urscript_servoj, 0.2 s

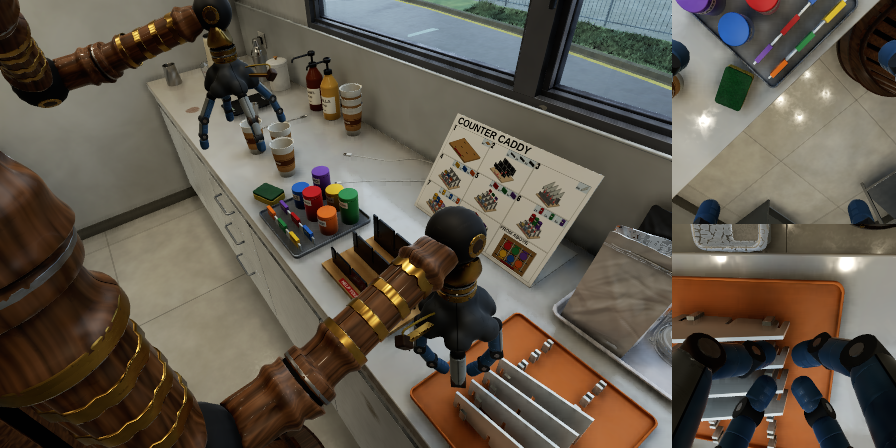R joints -32 -5 28 109 -8 -106 -43, 498 -270 984, -1 -18 -98, 70 70 -13, 27, tips 0 -24 179, 23 0 178, 0 23 178, -23 0 179. L joints -80 -54 82 127 57 -105 115, 443 465 1182, 0 0 -100, 0 -100 0, 195, tips 0 110 179, 110 0 179, 0 -110 179, -110 0 179. Torso joints 668. Base. Camera 174 -486 1641, 36 67 -65, 84 -54 -9
servoj([-0.5668, -0.0806, 0.4889, 1.9025, -0.1424, -1.8525, -0.7503]) # right
rq_move(219) # right
set_thumb([0.000, -0.024, 0.179]) # right
set_index([0.023, 0.000, 0.178]) # right
set_middle([0.000, 0.023, 0.178]) # right
set_ring([-0.023, 0.000, 0.179]) # right
servoj([-1.3985, -0.9494, 1.4340, 2.2159, 0.9880, -1.8343, 2.0079]) # left
rq_move(0) # left
set_thumb([0.000, 0.110, 0.179]) # left
set_index([0.110, 0.000, 0.179]) # left
set_middle([0.000, -0.110, 0.179]) # left
set_ring([-0.110, 0.000, 0.179]) # left
set_torso([0.668])
set_base([0.000, 0.000, 0.0000])

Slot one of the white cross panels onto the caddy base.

servoj([-0.6101, -0.0991, 0.6116, 1.9007, -0.1640, -1.8168, -0.8302]) # right
set_middle([-0.001, 0.024, 0.178]) # right
servoj([-1.3982, -0.9491, 1.4326, 2.2150, 0.9866, -1.8334, 2.0074]) # left
set_base([0.000, 0.000, -0.0001])
